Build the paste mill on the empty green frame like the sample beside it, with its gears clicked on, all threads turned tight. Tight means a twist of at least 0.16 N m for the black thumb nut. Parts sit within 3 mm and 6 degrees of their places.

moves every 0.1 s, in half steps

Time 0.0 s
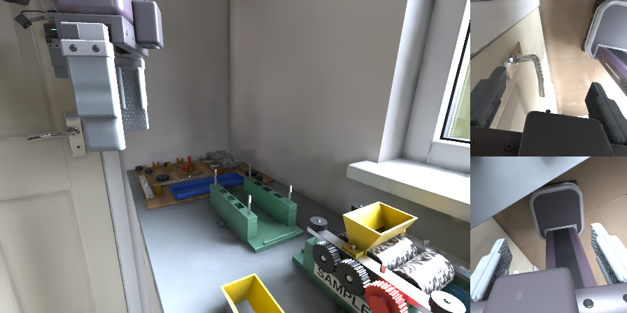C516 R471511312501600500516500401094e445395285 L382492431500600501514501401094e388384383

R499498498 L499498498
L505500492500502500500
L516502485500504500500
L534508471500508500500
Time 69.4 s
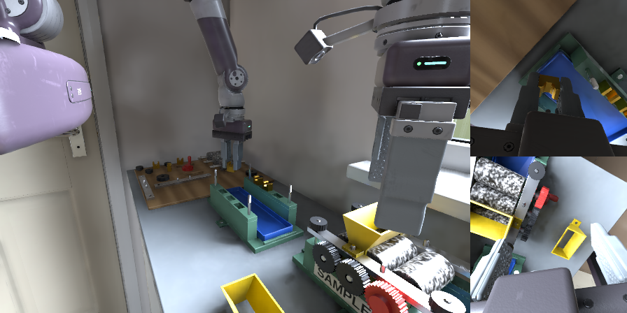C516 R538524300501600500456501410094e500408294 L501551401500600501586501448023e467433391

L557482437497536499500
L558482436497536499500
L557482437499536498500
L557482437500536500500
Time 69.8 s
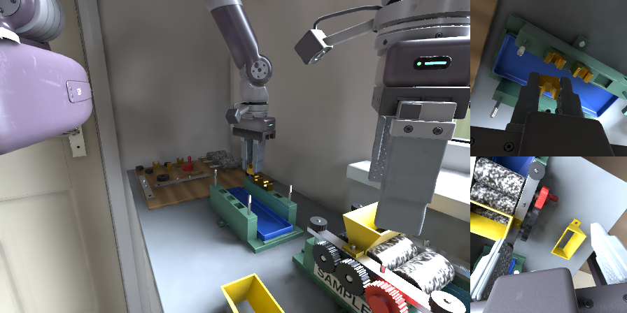C516 R538524300501600500456501410094e500408294 L514547387500600501568501427023e472434381

L555484438500534500500
L553488439499534498500
L544508450499530498500
L531528463499522498500
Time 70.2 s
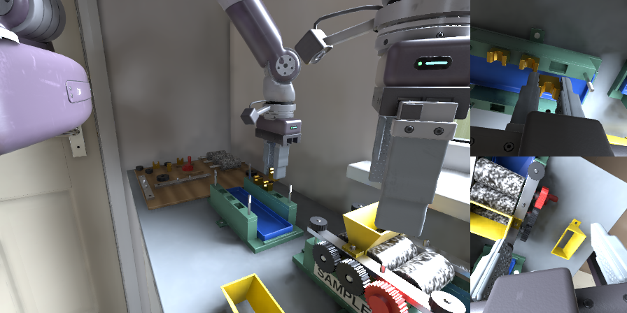C516 R538524300501600500456501410094e500408294 L525547374499600501549501413023e476439373

L516534480499512498500
L504530495
L498516501
L497504502
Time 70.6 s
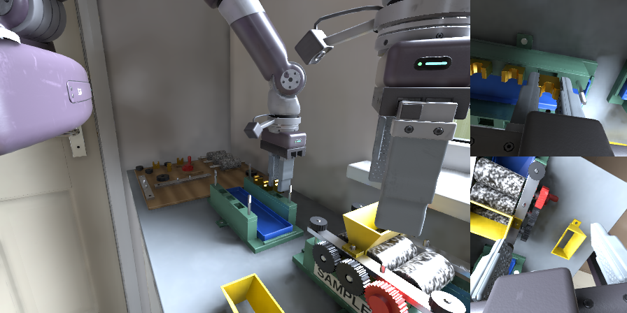C516 R538524300501600500456501410094e500408294 L526553373500600501546500411023e478445371

hold
hold
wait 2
L497498502
L495498503
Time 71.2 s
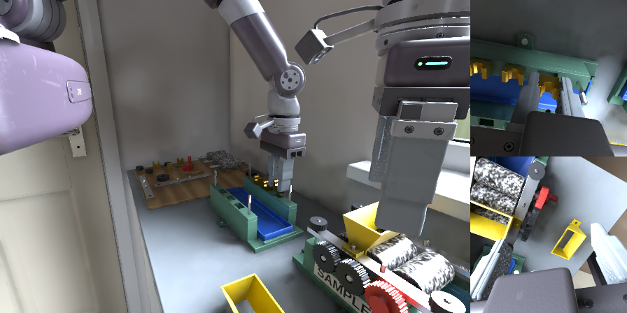C516 R538524300501600500456501410094e500408294 L526553373500600501546501411023e478445371

hold
hold
hold
L498504501
L500510500
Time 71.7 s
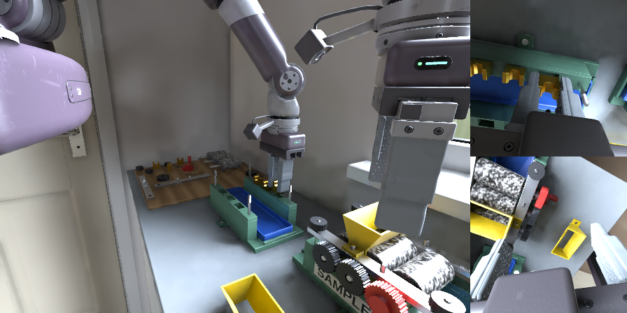C516 R538524300501600500456501410094e500408294 L526553373500600501546501411023e478446371

L500512500
L497510499
L496504501
L493502500
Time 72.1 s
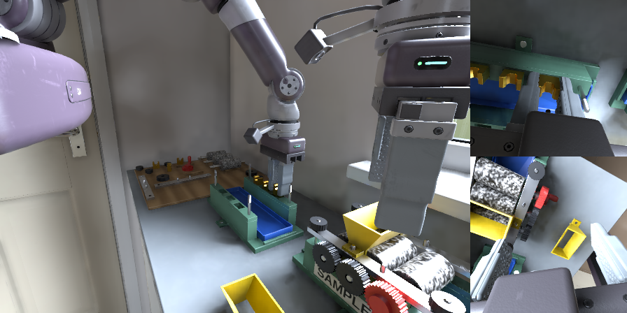C516 R538524300501600500456501410094e500408294 L526556373501600501546500411023e479447371

L491502501
L491504501
L496502501
L497506502
L498514501
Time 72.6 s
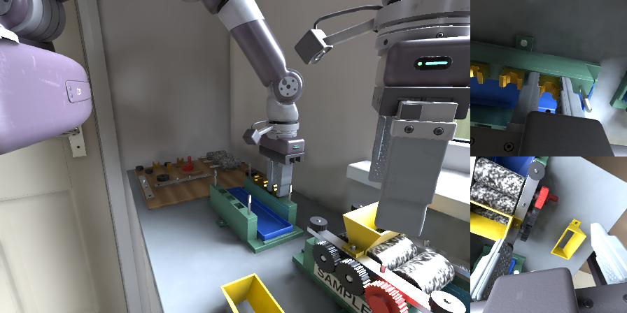C516 R538524300501600500456501410094e500408294 L526556373500600501546500411023e479448371

L498520501
L496524501
L496526501
hold
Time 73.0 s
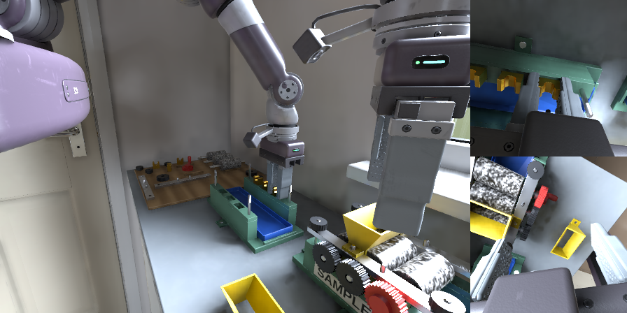C516 R537524300501600500456501410094e500408294 L526557373501600501546500411023e479450371

hold
L496510501
L496500501
L497498499
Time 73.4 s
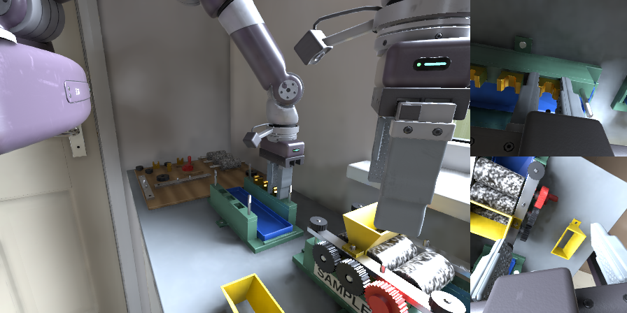C516 R538524300501600500456501410094e500408294 L526558373500600501546500411023e479449371

L497496499500500500510
L497496499500500500509
hold
hold
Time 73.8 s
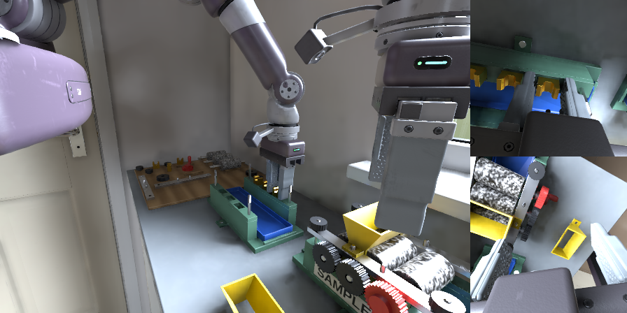C516 R538524300501600500456501410094e500408294 L526557373500600500546500411032e479449371

L497500502
hold
L497496502
L497484499
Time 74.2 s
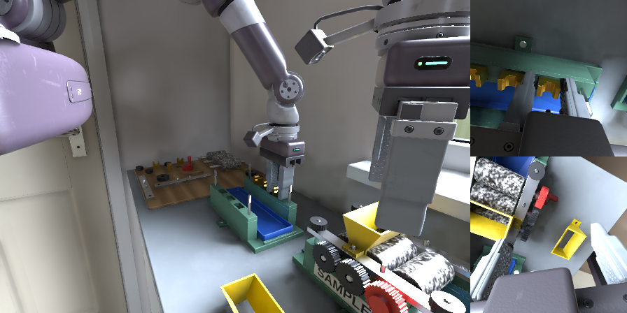C516 R538524300501600500456501410094e500408294 L526557373500600500546500411032e479449371

L494472502
L484460513
L471456526500502500500
L451472546500504500500
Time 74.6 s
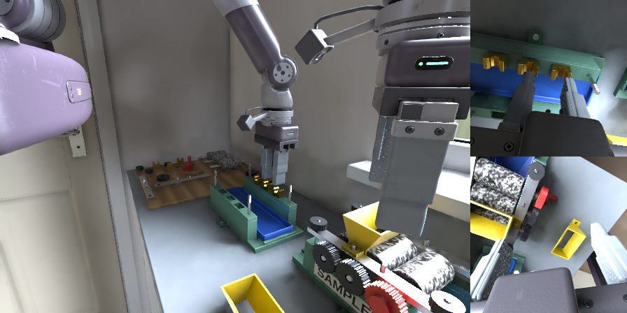C516 R538524300501600500456501410094e500408294 L522549377500600501545500411032e476441373

L433494563500506500500
L425504571500508500500
L421506573500508500506
L421506573500506500500
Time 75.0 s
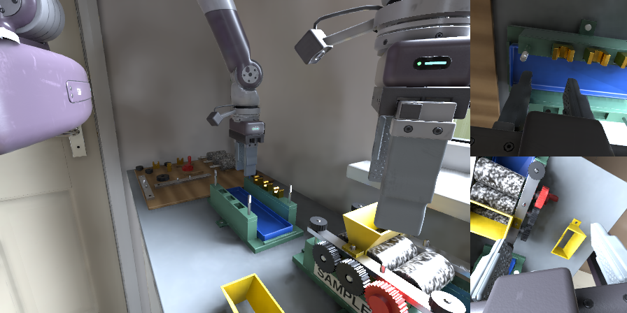C516 R538524300501600500456501410094e500408294 L506550392501600500541500409038e471434383

L418506573501506502500
L418506573501508502500
L421506573500508500500
L421506573500506500500
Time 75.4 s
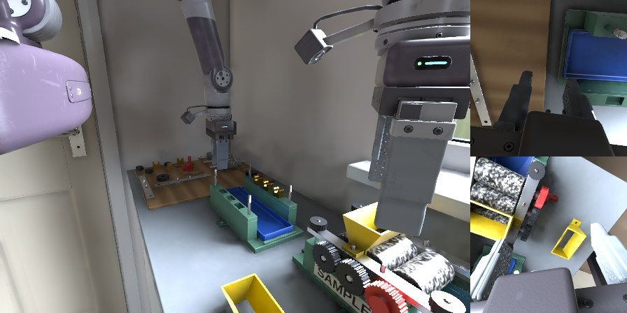C516 R538524300501600500456501410094e500408294 L489552408501600500536499407038e463431395

L423506572501506502500
L422506575501508502500
L422506575501508502500
L420506574501508502500
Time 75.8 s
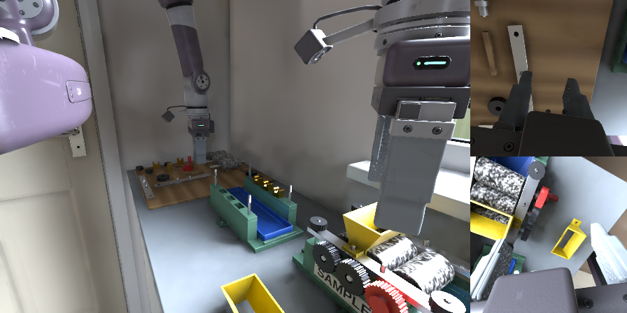C516 R537524301501600500456501410094e500408294 L474553423500600500531499405038e454430408

L420506574501506502500
L421506573502506499500
L422508575502508499500
L422506575501508502500
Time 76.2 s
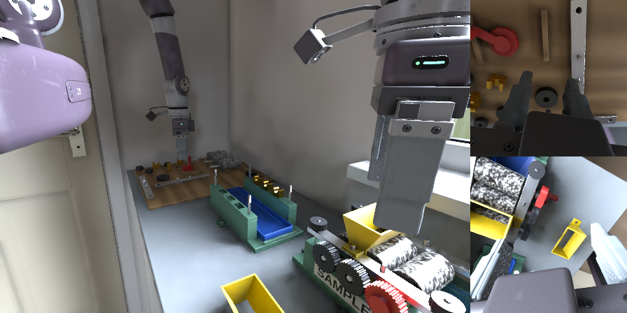C516 R537524301501600500456501410094e500408294 L455555441501600499525499403038e442432421

L424506574501506502500
L435506562503506501500
L448506548
L468512528501502502500
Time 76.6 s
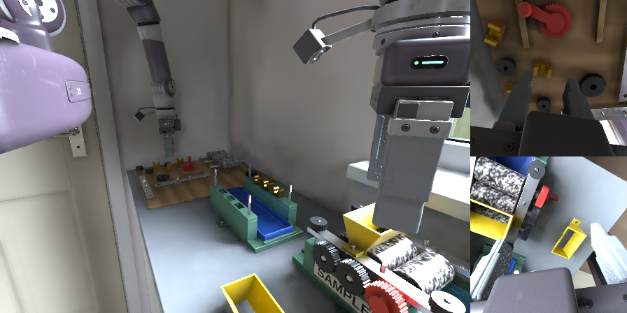C516 R537524301501600500456501410094e500408294 L442557453501600500522500402038e431434429

L486516512501502502500
L496510505
L500502500
hold
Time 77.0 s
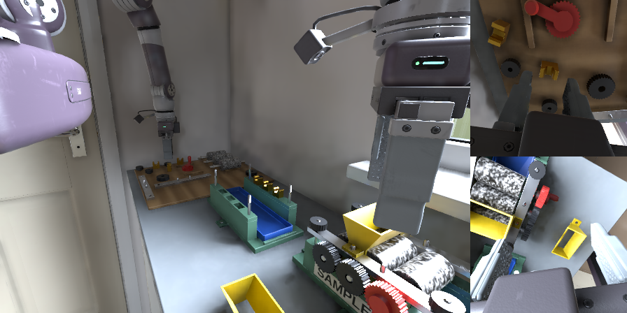C516 R537524301501600500456501410094e500408294 L441559454500600500521500402038e430437431

hold
hold
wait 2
L499498496
hold
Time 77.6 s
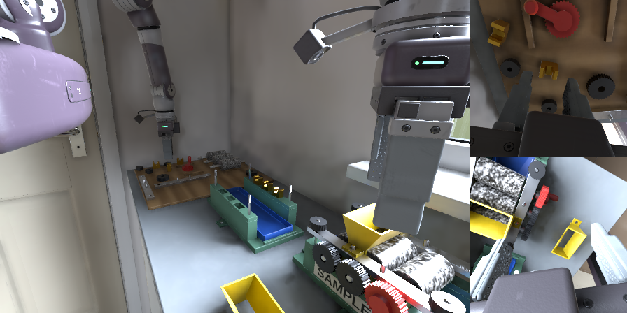C516 R537524301501600500456501410094e500408294 L441559454500600500521500402038e431437431

hold
hold
L500508500
L498520501
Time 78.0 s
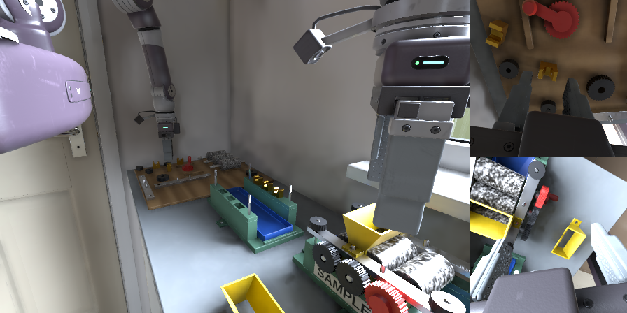C516 R537524301501600500456501410094e500408294 L441560454500600500521500402038e431437431

L498532501
L498538501
L499536498
L498524497
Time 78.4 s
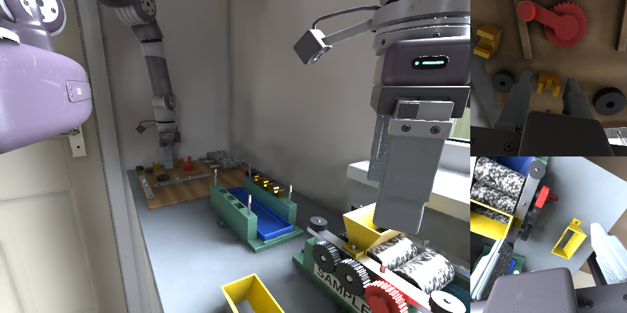C516 R537524301501600500456501410094e500408294 L441568454500600500521500402038e432445433

L499510498
L499502498
hold
L499498498500502500462
hold
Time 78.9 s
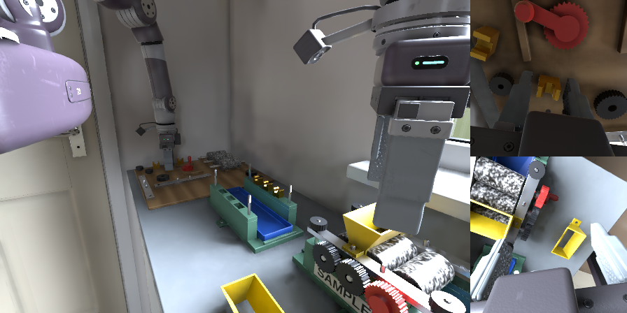C516 R537524301501600500456501410094e500408294 L441569454500600500520500402038e432446433

L499498498
hold
hold
hold
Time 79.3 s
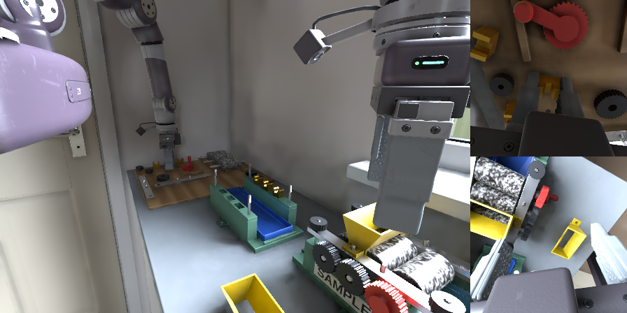C516 R537524301501600500456501410094e500408294 L441569454500600500520500402023e432446433

hold
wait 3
L501488497
L503476493
L514472477500496500500
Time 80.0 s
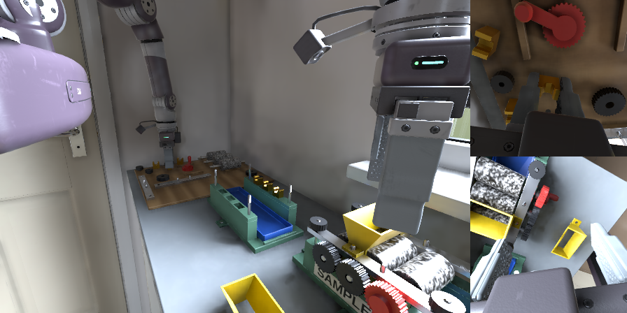C516 R537524301501600500456500410094e500408294 L442567454500600500520500402023e432444433

L528474455500494500500
L542472437500494500500
L551470424500492500500
L553468420500492500500
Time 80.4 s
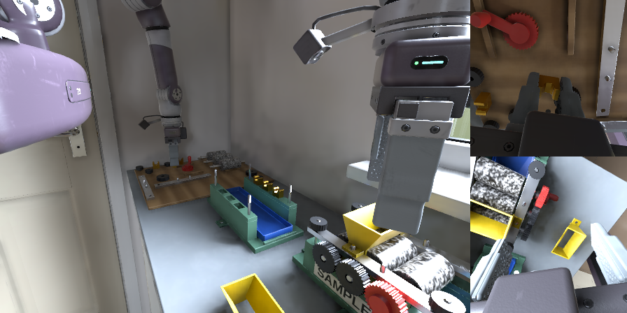C516 R537524301501600500456500410094e500408294 L450561441500600501525501403023e440437425

L554468419499492498500
L553468417497492499500
L553468420497492499500
L554468422499492498500
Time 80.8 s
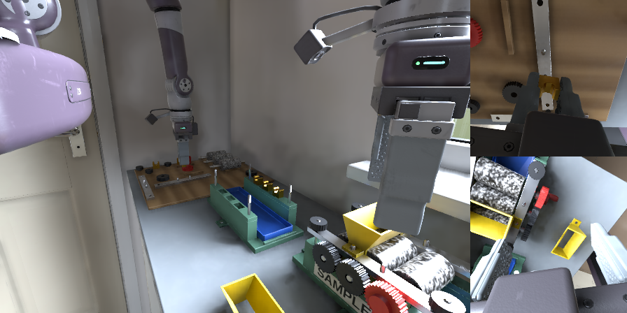C516 R537524301501600500456500410094e500408294 L463554424500600501531501405023e449430411

L554468419500490500500
L554468419498490501500
L556468418497492499500
L556468421499492498500
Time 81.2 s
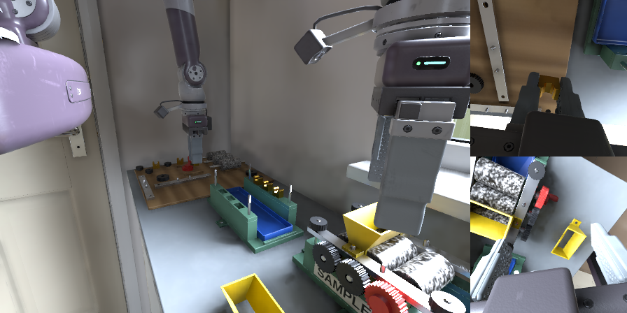C516 R538524300501600500456500410094e500408294 L475548406500600501537501407023e457424396

L556468421499492498500
L556468421499492498500
L554472422497490499500
L548486431497492499500
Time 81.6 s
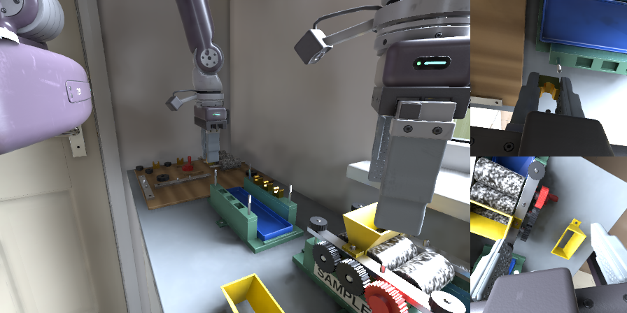C516 R538524300501600500456501410094e500408294 L487541388500600501544501410023e460420382

L538506442497494499500
L528534463499496498500
L513556480
L503552493
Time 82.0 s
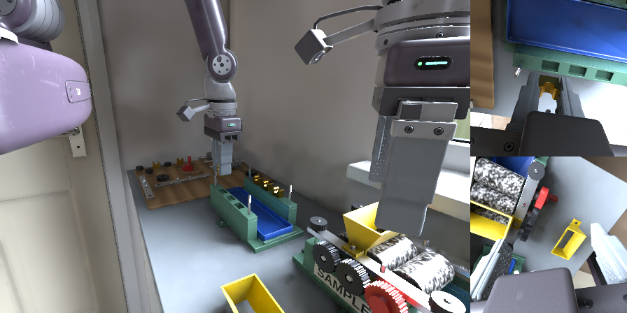C516 R538524300501600500456501410094e500408294 L494548379500600501546501411023e466427376

L500536500
L498516501
hold
L496498501
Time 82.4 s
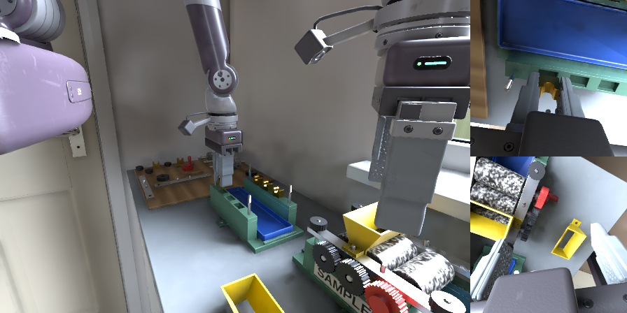C516 R538524300501600500456501410094e500408294 L494553379500600500546500411023e468431376

hold
hold
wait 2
L497498502
hold
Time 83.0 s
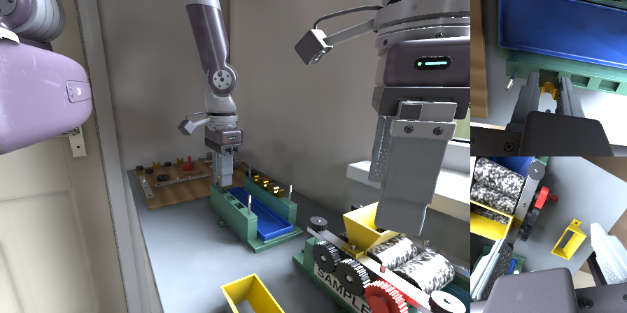C516 R538524300501600500456501410094e500408294 L494553379500600500546500411023e468431376

hold
hold
L500502500
L500506500
L500508500
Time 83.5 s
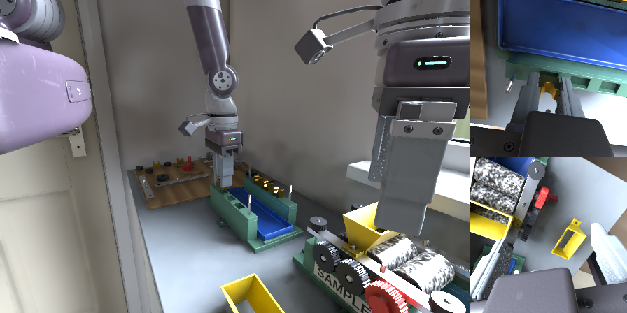C516 R538524300501600500456501410094e500408294 L494554379500600500546500411023e468432376

L500508500500498500500
L500508500
L497508499
hold
